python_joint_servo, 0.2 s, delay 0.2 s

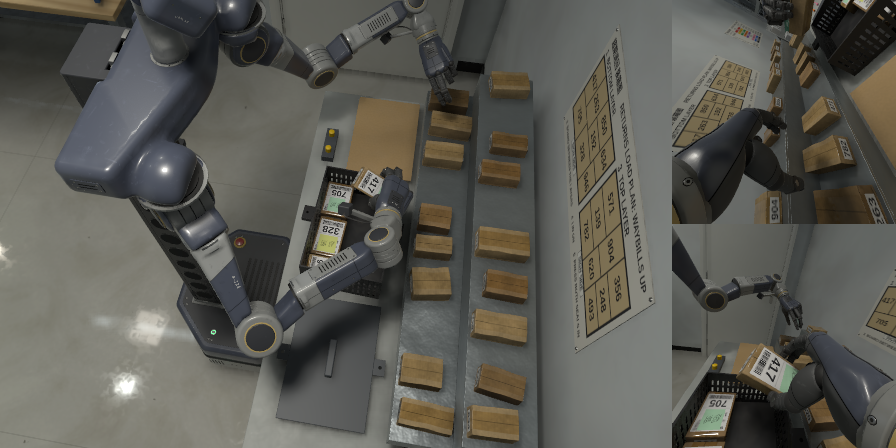R joints 40 50 -77 86 107 -58 -39, 437 37 239, -27 54 -80, 36 82 44, 52, tips 15 13 124, 24 80 125, 6 80 125, -10 43 56, -22 42 51. L joints 48 47 -13 61 67 -97 -109, 564 398 221, 51 -8 -85, -19 96 -21, 82, tips 15 2 124, 24 -95 126, 6 -95 125, -10 -40 66, -22 -39 60. Torso joints 654. Base. Camera 448 -649 1312, -8 47 -88, 98 18 0
right.servo_j([0.692, 0.868, -1.342, 1.508, 1.863, -1.009, -0.679])
right.gripper.move(0.052)
right.move_thumb(0.015, 0.013, 0.124)
right.move_index(0.024, 0.080, 0.125)
right.move_middle(0.006, 0.080, 0.125)
right.move_ring(-0.010, 0.043, 0.056)
right.move_little(-0.022, 0.042, 0.051)
left.servo_j([0.835, 0.823, -0.230, 1.063, 1.166, -1.685, -1.903])
left.gripper.move(0.082)
left.move_thumb(0.015, 0.002, 0.124)
left.move_index(0.024, -0.095, 0.126)
left.move_middle(0.006, -0.095, 0.125)
left.move_ring(-0.010, -0.040, 0.066)
left.move_little(-0.022, -0.039, 0.060)
torso.move(0.654)
base.move(0.000, 0.000, 0.000)

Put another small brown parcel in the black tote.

right.servo_j([0.571, 1.018, -1.435, 1.553, 1.688, -0.963, -0.582])
right.gripper.move(0.037)
right.move_thumb(0.016, 0.026, 0.123)
right.move_index(0.023, 0.074, 0.125)
right.move_middle(0.006, 0.074, 0.124)
right.move_ring(-0.011, 0.042, 0.056)
right.move_little(-0.021, 0.041, 0.051)
left.servo_j([0.905, 0.902, -0.259, 0.802, 1.137, -1.650, -2.375])
left.move_thumb(0.015, 0.001, 0.124)
left.move_little(-0.021, -0.039, 0.060)
